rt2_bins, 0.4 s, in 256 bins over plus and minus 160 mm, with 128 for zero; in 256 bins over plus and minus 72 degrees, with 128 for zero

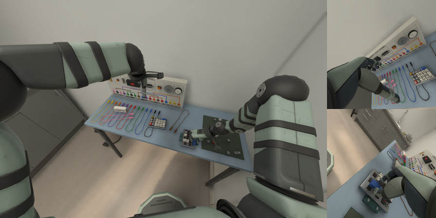R 419 -239 57, 1 0 -100, 42 91 1, 5, tips 13 26 105, 13 51 106, 6 37 56, -9 35 50. L 571 26 360, 0 0 -100, -100 0 0, 81, tips 13 10 103, 18 -89 104, 3 -89 105, -11 -90 102. Base. Camera 134 -11 684, 67 -9 -73, -13 -99 0

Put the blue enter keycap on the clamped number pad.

0 128 129 128 128 128 129 255 128 128 128 128 128 128 128 128 128 128 128 128 128 128 128 128 128 128 0 128 128 128 128 128 128 128 128 128 128 128 128 128 128 128
